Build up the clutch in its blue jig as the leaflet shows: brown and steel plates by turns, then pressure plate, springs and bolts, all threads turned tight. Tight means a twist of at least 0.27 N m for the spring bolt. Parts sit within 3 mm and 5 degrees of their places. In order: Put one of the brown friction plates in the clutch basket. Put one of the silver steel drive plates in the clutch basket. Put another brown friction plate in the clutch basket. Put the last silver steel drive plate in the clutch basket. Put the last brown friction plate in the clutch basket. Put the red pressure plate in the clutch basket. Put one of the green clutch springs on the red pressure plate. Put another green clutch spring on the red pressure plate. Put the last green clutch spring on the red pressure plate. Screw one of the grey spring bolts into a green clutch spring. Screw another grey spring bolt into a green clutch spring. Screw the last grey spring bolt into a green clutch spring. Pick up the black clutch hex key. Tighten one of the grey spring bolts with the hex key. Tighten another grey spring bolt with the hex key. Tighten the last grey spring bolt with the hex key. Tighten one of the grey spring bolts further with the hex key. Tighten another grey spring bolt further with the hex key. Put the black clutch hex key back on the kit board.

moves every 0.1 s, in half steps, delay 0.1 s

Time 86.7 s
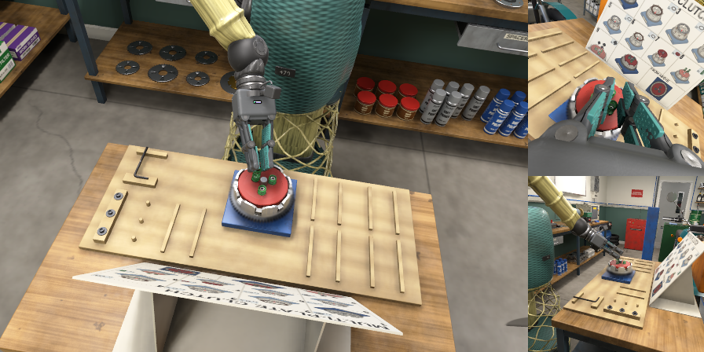C551 R510651385514552416404487476016e428543487

hold
hold
hold
R502498500502500500500
R502498500502498498500
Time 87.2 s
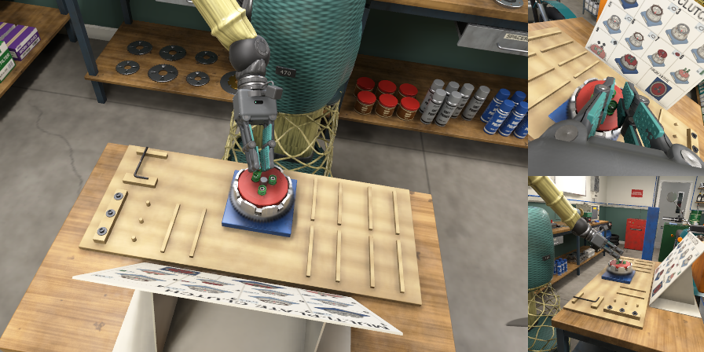C551 R510651385514552416404487476016e429542487

R502500502
R502502502501500496500
R500502500503500492500
R498502500502500488500
R496504499504500485500
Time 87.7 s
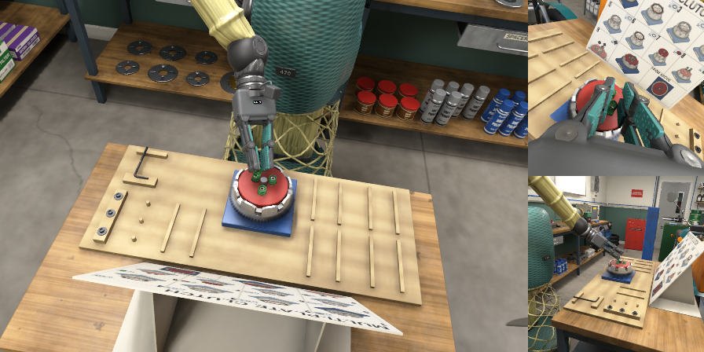C551 R510651385516553417404490475016e427543487

R496506499504500487500
R496506499503500490500
R498506500501500494500
R500508500
R500508500
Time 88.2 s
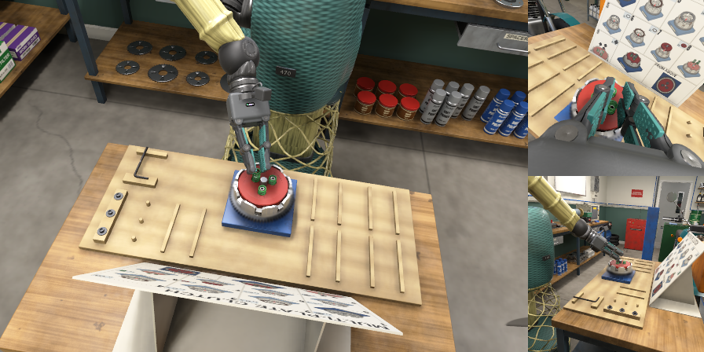C551 R509653385521553418403500475016e418549486

R500508500
R500508500
R502508500
hold
hold
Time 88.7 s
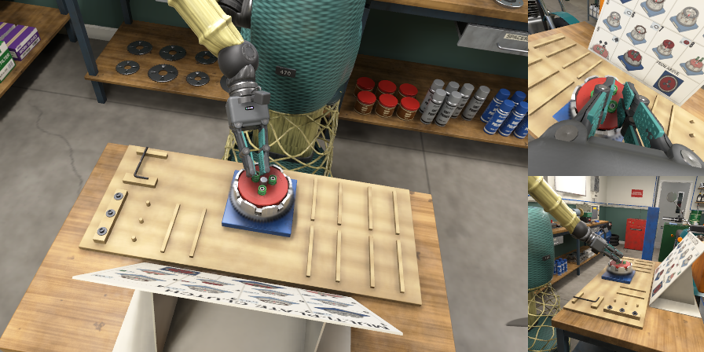C551 R509655385521553418403501475016e418550484

hold
R500502500500500500510
R500502500500500500508
hold
hold
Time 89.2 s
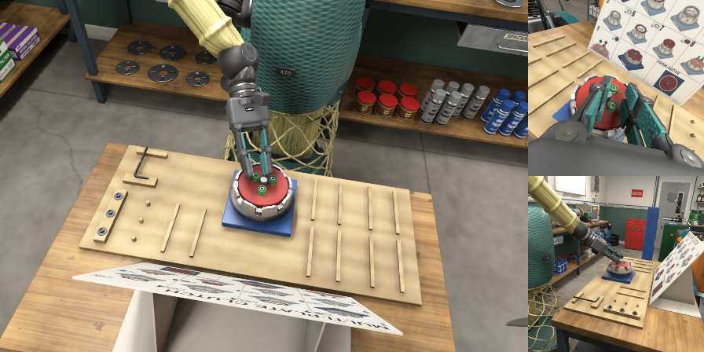C551 R509655385521553418403500475024e418551484

R502496502
R502492500
R498484500502500500500
R490472499504500499500
R474466502510504501500
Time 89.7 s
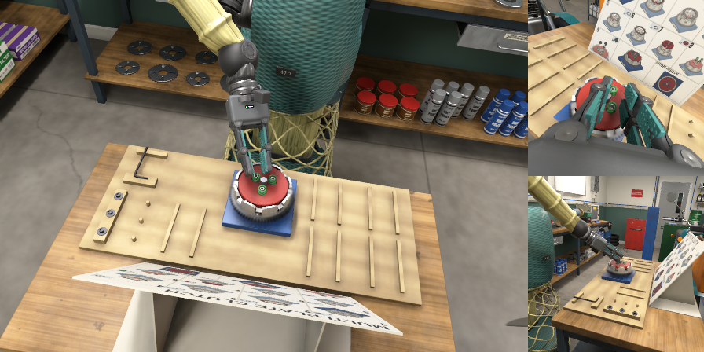C551 R508653385521554419403501475024e418549485

R448470504521508503500e537442575
R438474503525510502500e548440576
R448484502522508501500e561446560
R460496500518506501500e579448541
R466502501514506502500e594450533
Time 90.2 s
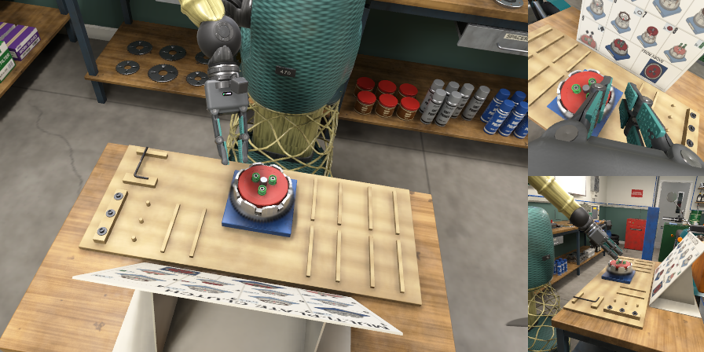C551 R496647385517567428402504481024e427537502

R466500501512506502500e593454527
R466498501512506502500e547478517
R465498499514506502500e483504507
R464502501516506502500e431528498
R450504501520506501500
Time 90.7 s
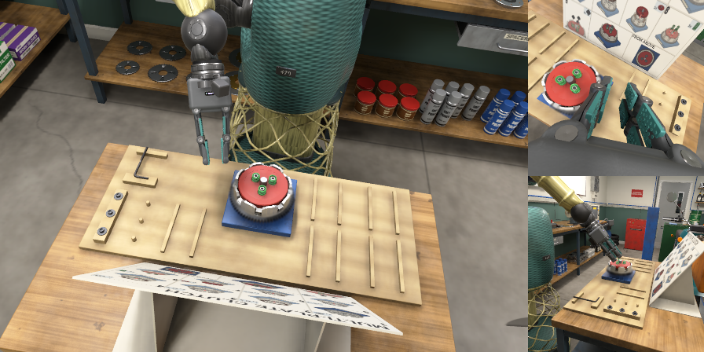C551 R486647385512576436401505487024e440530508

R436506503527508502500
R426506503531510502500
R416514504535512501500
R402528506541514502500
R390544506545516504500
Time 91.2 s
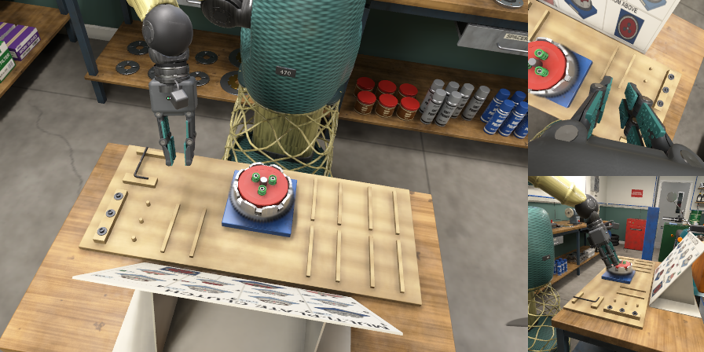C551 R470648386508589454400506496024e412545506

R387560504547516503500
R399566503543516504500
R410566503537514505500
R430554504529510506500
R454538503519508505500
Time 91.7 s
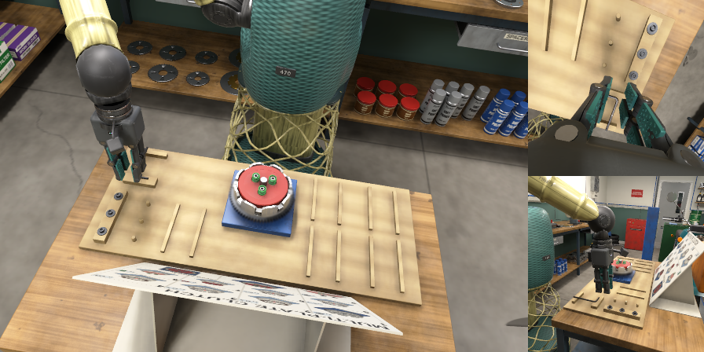C551 R440665388502600494401503512024e402557495

R476520502510504503500
hold
hold
hold
hold
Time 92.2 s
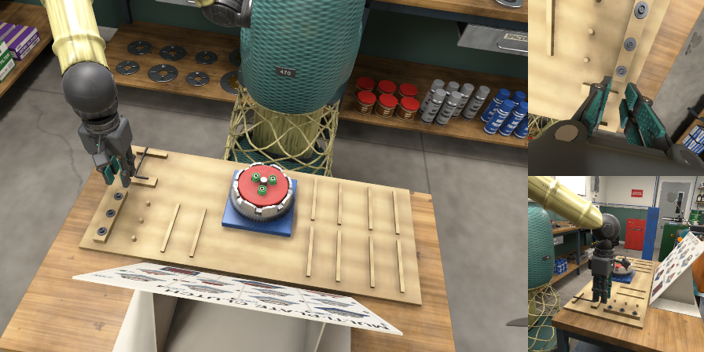C551 R435669388501600501401501514024e401560490

hold
R500500500
hold
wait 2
R499506490500500500494
R499514480
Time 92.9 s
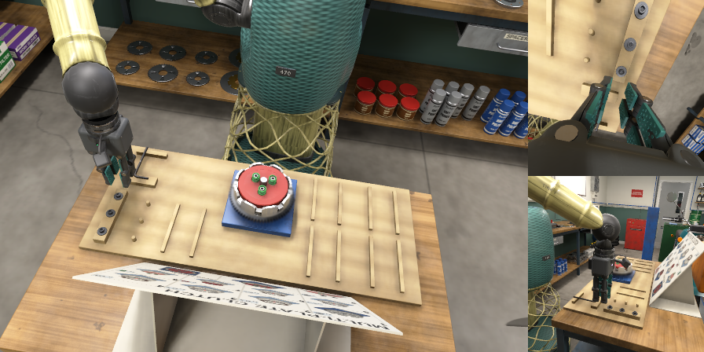C551 R436669388501600501401501514024e402560490

R498522472
R498526474
R500522484498500502500
R501516494
hold
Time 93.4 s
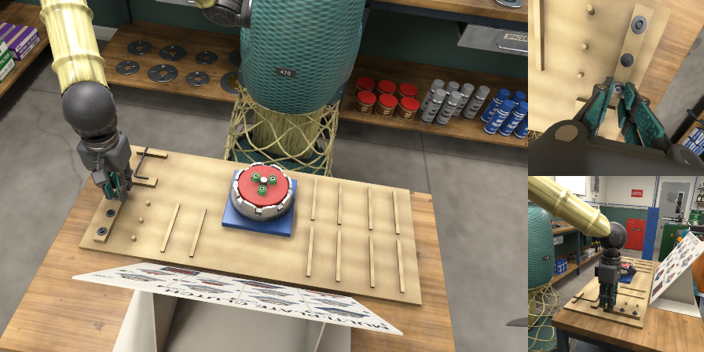C551 R435675382500600500401500514018e403562484

hold
hold
R502500500500500500482
hold
hold
hold
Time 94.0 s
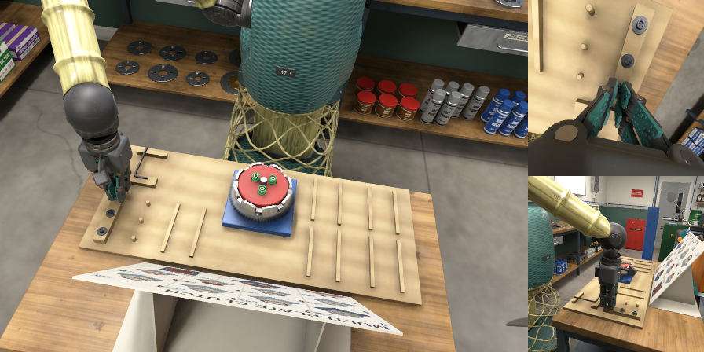C551 R435675382500600500401500514008e403562483

R500500500
R500494500
R502486500
R512472500500498500500e497496508
R527460502500494500500e503492510
R551450503500490498500
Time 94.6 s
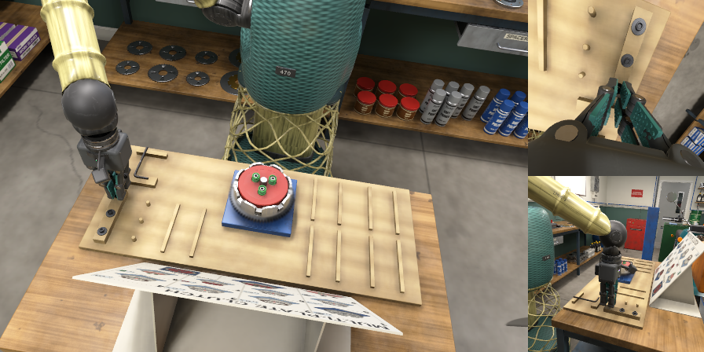C551 R435672382500600500401500514008e403562484

R571448504500484500500
R592446505500480500500
R606446505502478500500
R610450506502476500500
R610456506500474498500
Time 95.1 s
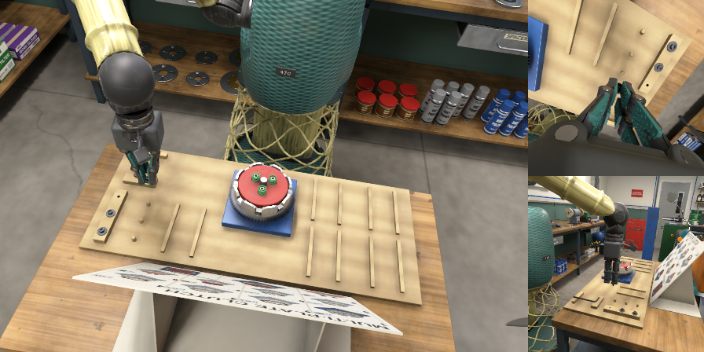C551 R456658383500600500400500498008e411555484

R612466506500474498500
R616478507500474498500
R620490507500474500500
R618496507500474500500
R606502507502476498500
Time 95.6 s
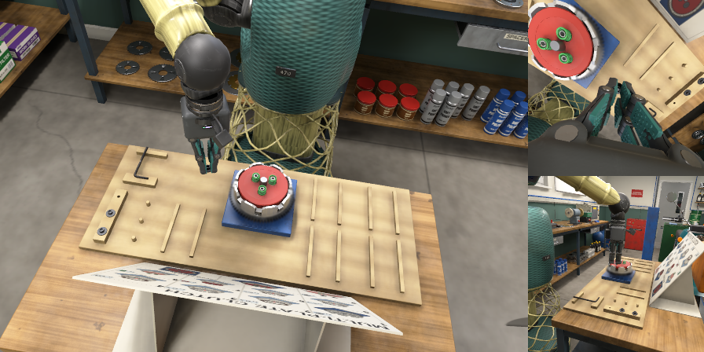C551 R487650385500600500403500474008e424550478

R590506505502480498500
R561506503500486498500
R537504503500492498500
R516502502500496498500
hold
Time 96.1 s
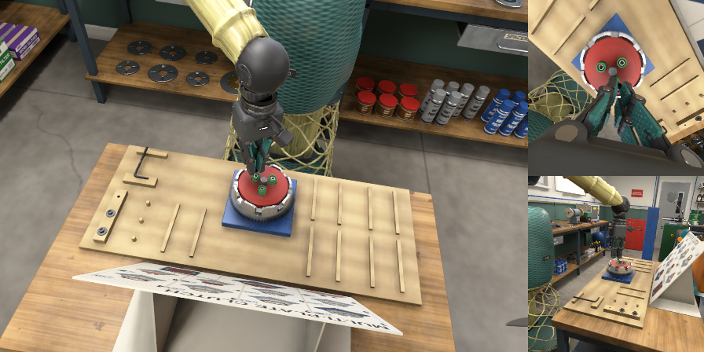C551 R507651387500600500409500459008e434549471

hold
hold
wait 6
R502504500
R502508500
R502510500
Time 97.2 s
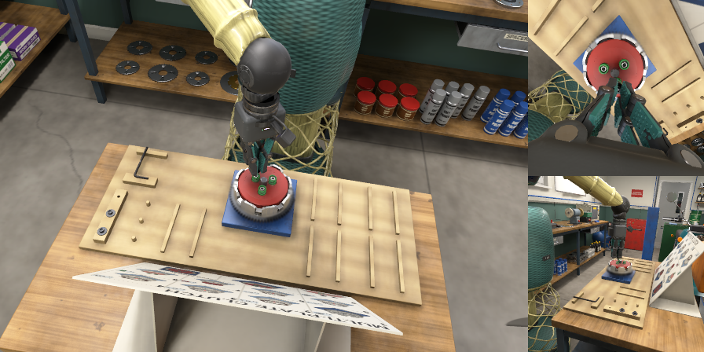C551 R508652387500600500409500459008e434550470

R500510502
R500510502
R500508500
R502508500
hold
